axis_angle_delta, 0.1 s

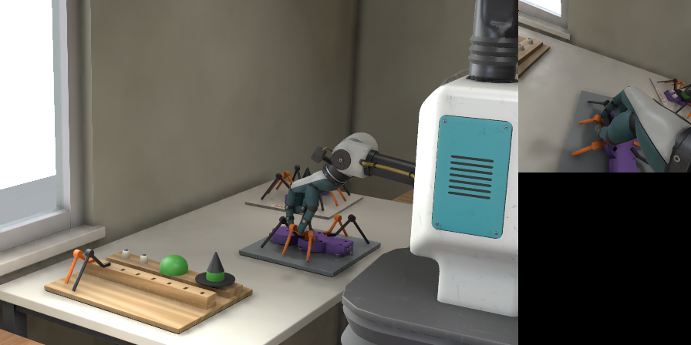R 495 -523 81, 11 24 -96, 93 -35 2, 7, tips 16 31 124, 16 62 125, 7 45 62, -10 42 56, -22 41 51. Base. Camera -241 1175 663, 43 -87 -24, -89 -45 3

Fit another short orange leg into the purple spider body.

position: -0.4 -1.1 0.4; rotation: 0.19 0.03 0.98 0.5; gripper: 0.8; thumb: 0.0 -0.1 0.0; index: 0.0 0.1 0.0; middle: 0.0 -0.1 0.5; ring: 0.0 0.0 0.4; little: 0.0 0.0 0.3
base: 0.0 0.0 0.0
